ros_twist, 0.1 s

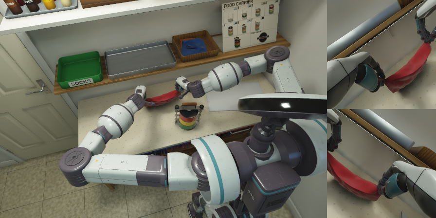R 690 90 1028, 29 4 -96, 94 15 30, 0, tips 21 55 152, 31 64 154, 5 64 155. L 686 348 1028, 29 -6 -96, -93 21 -29, 0, tips 20 -54 150, 30 -71 154, 6 -63 151. Base. Camera -142 396 2036, 57 -13 -81, -25 -97 -2

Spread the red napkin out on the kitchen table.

right_twist: {linear: {x: -0.037, y: 0.005, z: 0.089}, angular: {x: 0.00, y: 0.00, z: 0.00}}
right_gripper: {position: 0.000}
right_thumb: {thumb_x: 0.000, thumb_y: 0.000, thumb_z: 0.000}
right_index: {index_x: 0.000, index_y: 0.000, index_z: 0.000}
right_middle: {middle_x: 0.000, middle_y: 0.000, middle_z: 0.000}
left_twist: {linear: {x: -0.036, y: 0.011, z: 0.090}, angular: {x: 0.02, y: 0.01, z: 0.00}}
left_gripper: {position: 0.000}
left_thumb: {thumb_x: 0.000, thumb_y: 0.000, thumb_z: 0.000}
left_index: {index_x: 0.000, index_y: 0.000, index_z: 0.000}
left_middle: {middle_x: 0.000, middle_y: 0.000, middle_z: 0.000}
cmd_vel: {linear: {x: 0.000, y: 0.000}, angular: {z: 0.00}}
